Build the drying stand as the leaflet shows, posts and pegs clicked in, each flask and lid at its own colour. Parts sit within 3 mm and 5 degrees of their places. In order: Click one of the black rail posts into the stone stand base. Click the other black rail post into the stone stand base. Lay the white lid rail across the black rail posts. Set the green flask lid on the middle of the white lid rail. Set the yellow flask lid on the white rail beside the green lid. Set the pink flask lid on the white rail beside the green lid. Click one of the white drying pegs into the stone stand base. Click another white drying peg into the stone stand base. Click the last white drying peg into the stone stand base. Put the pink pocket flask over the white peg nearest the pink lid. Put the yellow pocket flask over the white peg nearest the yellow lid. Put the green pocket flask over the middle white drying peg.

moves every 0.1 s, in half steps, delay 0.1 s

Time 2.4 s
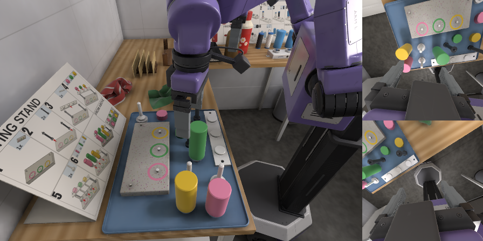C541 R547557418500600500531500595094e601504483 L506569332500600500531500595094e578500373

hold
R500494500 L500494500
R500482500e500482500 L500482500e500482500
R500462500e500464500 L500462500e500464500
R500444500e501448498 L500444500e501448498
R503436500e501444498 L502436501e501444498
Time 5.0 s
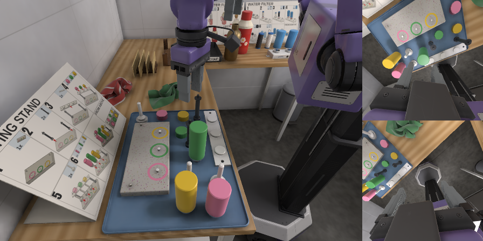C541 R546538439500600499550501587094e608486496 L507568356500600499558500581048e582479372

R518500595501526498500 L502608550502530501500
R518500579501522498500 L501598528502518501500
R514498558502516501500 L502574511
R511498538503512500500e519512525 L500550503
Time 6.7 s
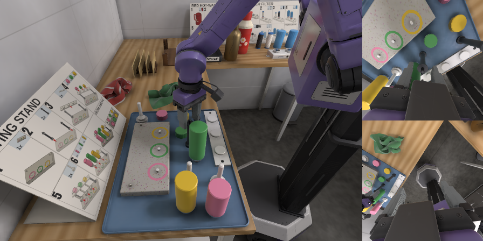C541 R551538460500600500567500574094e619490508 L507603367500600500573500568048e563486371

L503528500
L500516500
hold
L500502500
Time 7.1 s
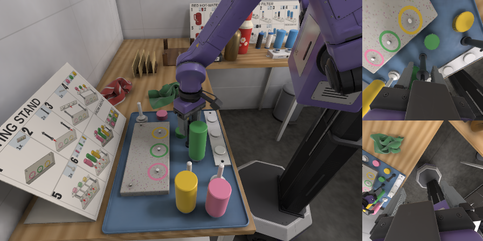C541 R551538460500600500567500574094e619490508 L507609367500600500573500568048e560489371

L500498500500500500460
L500498500500500500460
L500500500500500500464
L500500500
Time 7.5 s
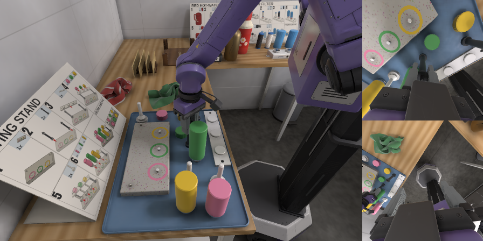C541 R551538460500600500567500574094e619490508 L507610367500600500573500568026e559489371

L500496500
L500478500e517492508
L498452496
L483422482
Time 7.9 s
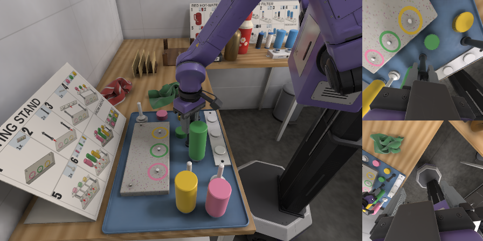C541 R550538460500600500567500574094e619490508 L507608367500600500573500568026e560489371

L468402466
L444404442
L425420423
L411444409
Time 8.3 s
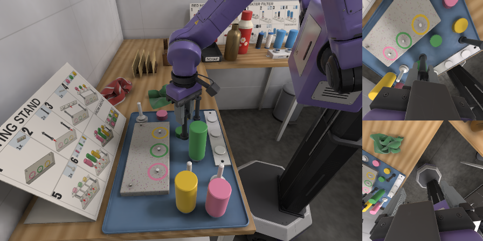C541 R551538460500600500567500574094e619490508 L501593361499600500573500568026e566484368

L404462402e442524451
L401478399
L401488399
L401498399
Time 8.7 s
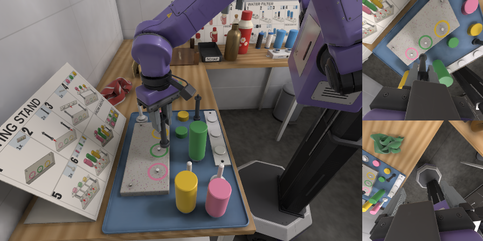C541 R551538460500600500567500574094e619490508 L485586345500600501573499568026e557487359

L401508399
L407526404
L417542414
L442552441499500502500
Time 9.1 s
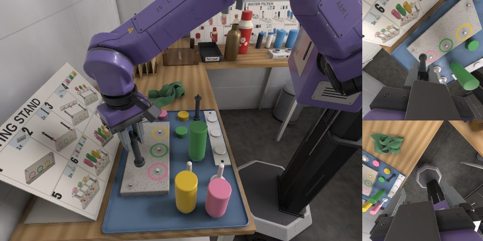C541 R551538460500600500567500574094e619490508 L469588328501600501573499568026e545497348

L467552467
L487544490
L497532500
L499518502
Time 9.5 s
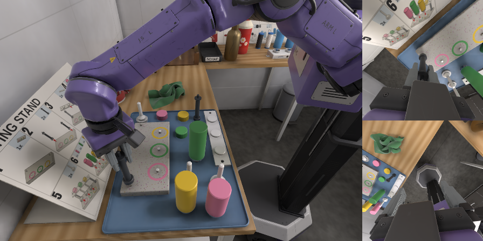C541 R550538460500600500567500574094e619490508 L463596322500600500573500568026e538507343

hold
hold
hold
hold
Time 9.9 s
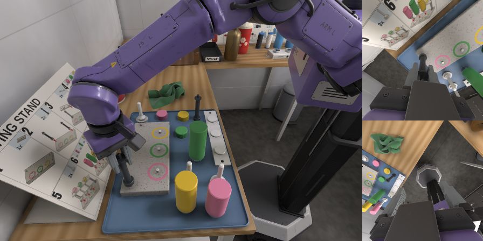C541 R551538460500600500567500574094e619490508 L463598322500600500573500568026e537509343

L499506502
L499514502
L497522500
L498524499
L500526500
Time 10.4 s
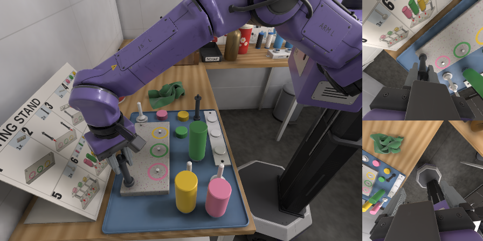C541 R551538460500600500567500574094e619490508 L463600322500600500573500568026e536510343

L500528500
L500532500
L500530500
L500528500
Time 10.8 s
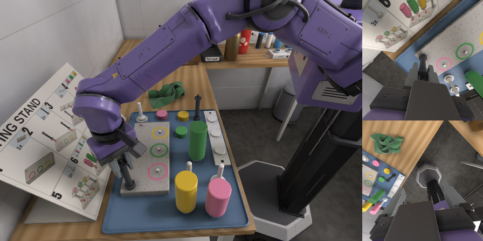C541 R551538460500600500567500574094e619490508 L463603322500600500573500568026e535512342

hold
L497518498
L498508499e500500507
L498500499
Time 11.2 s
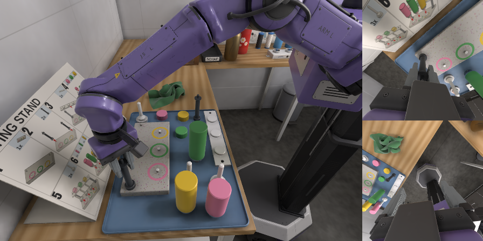C541 R552538460499600500567501574094e619490508 L463603322499600500573501568026e535512342

L498494499
hold
hold
hold
